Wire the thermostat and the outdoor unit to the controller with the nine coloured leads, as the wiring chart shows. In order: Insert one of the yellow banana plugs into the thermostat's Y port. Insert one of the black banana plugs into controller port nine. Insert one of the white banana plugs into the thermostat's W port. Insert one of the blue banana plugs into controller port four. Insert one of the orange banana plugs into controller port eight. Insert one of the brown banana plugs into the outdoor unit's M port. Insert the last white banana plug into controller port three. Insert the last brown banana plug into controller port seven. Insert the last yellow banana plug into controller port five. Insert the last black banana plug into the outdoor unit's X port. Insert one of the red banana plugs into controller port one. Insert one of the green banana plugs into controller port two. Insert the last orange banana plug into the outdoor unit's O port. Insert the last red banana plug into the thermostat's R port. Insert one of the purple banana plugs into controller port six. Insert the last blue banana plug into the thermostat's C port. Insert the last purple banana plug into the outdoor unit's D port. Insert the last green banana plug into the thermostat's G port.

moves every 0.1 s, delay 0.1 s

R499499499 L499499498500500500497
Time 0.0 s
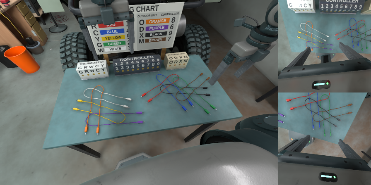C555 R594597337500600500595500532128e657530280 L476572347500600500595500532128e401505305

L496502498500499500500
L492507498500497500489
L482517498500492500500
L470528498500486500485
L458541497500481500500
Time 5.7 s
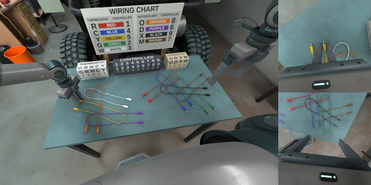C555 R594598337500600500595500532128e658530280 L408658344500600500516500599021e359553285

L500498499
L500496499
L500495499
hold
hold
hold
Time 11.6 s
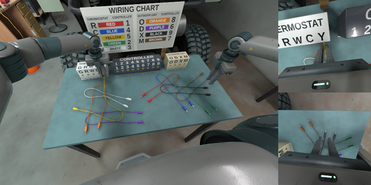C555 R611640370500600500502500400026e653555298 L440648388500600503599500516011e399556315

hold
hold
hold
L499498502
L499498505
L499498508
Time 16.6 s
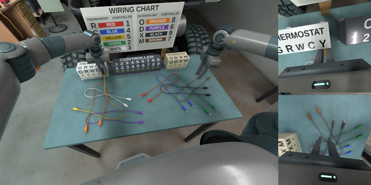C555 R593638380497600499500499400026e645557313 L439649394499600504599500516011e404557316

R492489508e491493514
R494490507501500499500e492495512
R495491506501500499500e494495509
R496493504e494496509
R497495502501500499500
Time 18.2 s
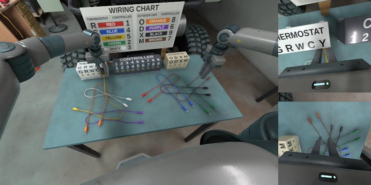C555 R603637376500600500501500400026e649553306 L439647393500600503599500516022e403556316

R529508478 L507469475497487499500
R518504486 L512473471497471499500e488476496
R510502491 L517482471498456499500
L521491473499443499500
L523497475499436500500
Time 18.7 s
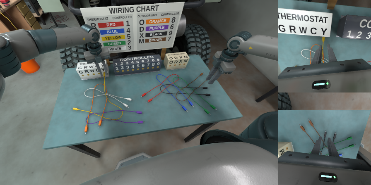C555 R611640370500600500501500400026e653552299 L444639384500600501586500551022e398548315

R501499499 L524499476499433500500
L524500476499431499503
L524499476500431499500e505489502
L523499476500431500500
L523499476500431500500
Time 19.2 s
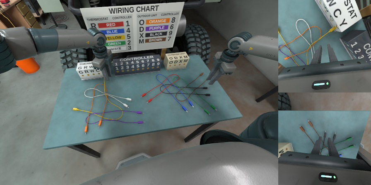C555 R611641370500600500501500400026e653552298 L453639375500600500515500599025e399544314

L524500476500431500500
L524500476500431499500
L524500476500431499500
L523500476500431499500e512489504
L523500476500431500500e514487504
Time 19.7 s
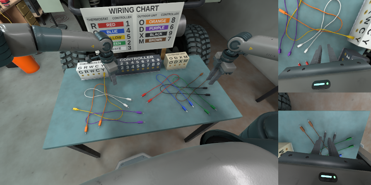C555 R611641370500600500501500400026e653552299 L462640367500600500432500573025e401540315

L524500477500431500500e517487505
L524500476499431500500e518487505
L524500476500431499500
L523500476500431500500
L523500476500431500500
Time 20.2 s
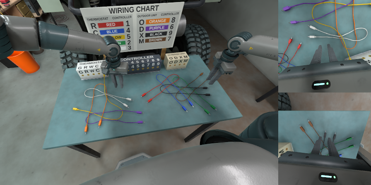C555 R611640370500600500501500400026e653552299 L471640358500600500400500492025e407534317

L523499477500431500500
L523500477500432500500
L522500478500435499500e522488504
L520500480500442499500e521487503
L515500483500454499500
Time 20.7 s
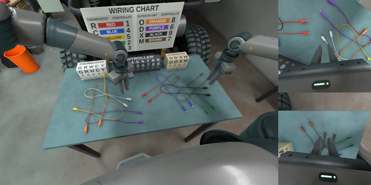C555 R611640370500600500501500400026e653552299 L480640350500600501441501419025e414528318

L511499487499466500500
L507499492499478500500
L503499495499487500500
hold
hold
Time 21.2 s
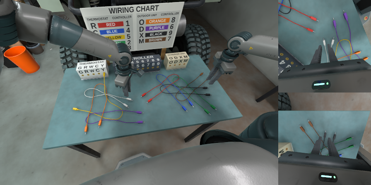C555 R611640370500600500501500400026e653552299 L483640347500600500470500405025e417526318

L500499498
hold
hold
R499506498
R499515498
R500530498500501500500
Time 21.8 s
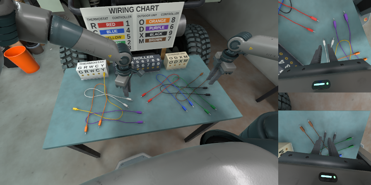C555 R611642370500600500501500400026e653552299 L483640347500600500470500405025e417526318

R500540498
R500541498
R500534498
R500521498
hold
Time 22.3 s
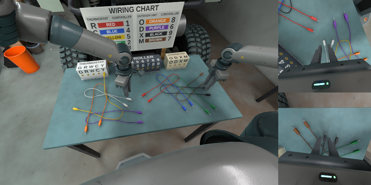C555 R611655370500600500500500400026e651555302 L483640347500600500470500405025e417526318

R499503498
R499500499
hold
R499499499500500500473
hold
hold
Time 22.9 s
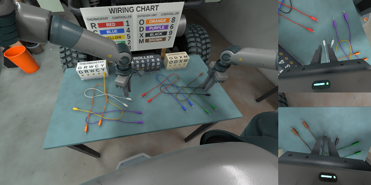C555 R611657370500600500500500400013e651555302 L483640347500600500470500405025e417526318

hold
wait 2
R499492499 L500500499501498500500
R499483499 L500500500501497500500
R497467501500498500500
R492455502500495499500
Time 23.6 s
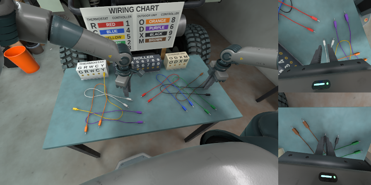C555 R611653370500600500501500400010e651555301 L483640347500600500472500404025e418526318

R476452509500485499500 L499499499
R460457515500474499500
R443470522500463499500e477503542
R432483527500455499500
R425492529500451499500
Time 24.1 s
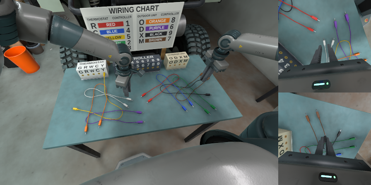C555 R596639376501600500533500406010e647554310 L483640347500600500473500404025e418526318

R423497530500450499500
R423498530501449500500
R423499530501449500500
R422499531502449500500e447505553
R422499531502449500500
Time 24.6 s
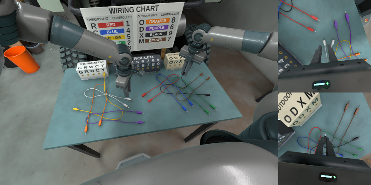C555 R568639388501600501585499447010e630558331 L484640347500600500473500404025e418526318

R421498531502449500500
R423500530501450500500
R433509529501457500500
R446519526501465500500
R465525520501477500500
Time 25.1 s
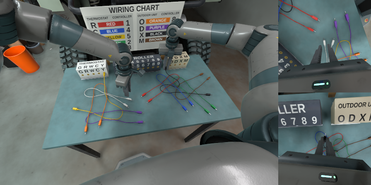C555 R541640399500600502600500505010e608559347 L484640347500600500473500404025e418525318

R480524514
R491518508
R496512503
hold
hold
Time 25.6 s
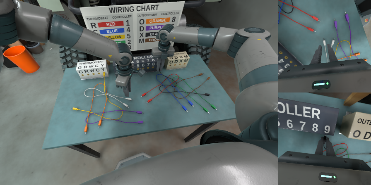C555 R536648403500600503599500516010e602563350 L484640347500600500473500404025e418525318

hold
hold
R499498503
R499498507
R498498510
R498498511
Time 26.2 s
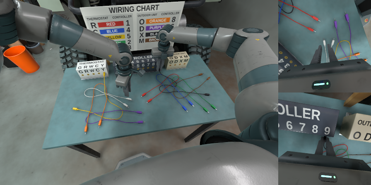C555 R536648405500600502599500516010e600563351 L484640347500600500473500404025e418525318

R498498508501500501500
hold
hold
R499499502
hold
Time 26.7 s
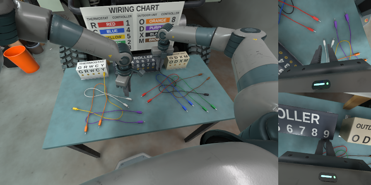C555 R535648407499600502599500516010e599564351 L484640347500600500473500404025e418526318

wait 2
R498498505
R498498508502500500500
R497497512503500500500
R497496515505500500500 L499500499
R496496518506500501500 L499506499
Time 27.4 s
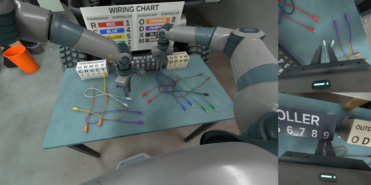C555 R535648409500600502599500516010e598564352 L484640348500600501473501404025e418526319

R496495521507500501500 L499516500
R496495522 L499531501
R497495518 L499543502
R498496512505500501500 L499543501
R498497508504500501500 L499536500
